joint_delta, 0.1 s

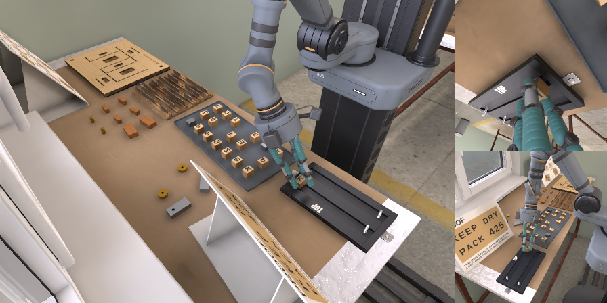R joints 2 -6 32 136 50 38 -62, 443 147 844, -12 47 -88, -6 -88 -46, 31. Torso joints 721. Base. Camera 948 442 1474, -48 -55 -69, -74 68 -3

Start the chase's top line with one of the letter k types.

R498504498511529489470495 B500500500
